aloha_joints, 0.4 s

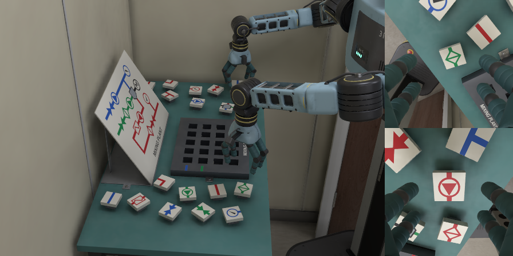R joints -44 53 39 102 -118 84 -11, 271 -553 867, 0 -1 -100, -100 0 0, 66, tips 19 -40 131, 19 42 132, -19 42 132, -19 -42 132. L joints 92 11 -110 76 -84 72 10, 496 12 938, 0 1 -100, 58 -82 -1, 65, tips 19 40 131, 19 -42 131, -19 -42 131, -19 42 131. Torso joints 767. Base. Camera 983 1032 1808, -26 -79 -56, -95 32 -1
[1.599, 0.185, -1.919, 1.332, -1.461, 1.249, 0.168, 0.58, 0.019, 0.040, 0.131, 0.019, -0.042, 0.131, -0.019, -0.042, 0.131, -0.019, 0.042, 0.131, -0.774, 0.917, 0.675, 1.788, -2.066, 1.474, -0.197, 0.59, 0.019, -0.040, 0.131, 0.019, 0.042, 0.132, -0.019, 0.042, 0.132, -0.019, -0.042, 0.132, 0.767, 0.000, 0.000, 0.000]

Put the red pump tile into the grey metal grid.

[1.447, 0.072, -2.019, 1.212, -1.526, 1.096, 0.540, 0.46, 0.019, 0.032, 0.130, 0.019, -0.031, 0.130, -0.019, -0.031, 0.130, -0.019, 0.031, 0.130, -0.758, 0.913, 0.618, 1.759, -2.084, 1.426, -0.197, 0.46, 0.019, -0.033, 0.130, 0.019, 0.033, 0.131, -0.019, 0.033, 0.131, -0.019, -0.033, 0.131, 0.766, 0.000, 0.000, 0.000]
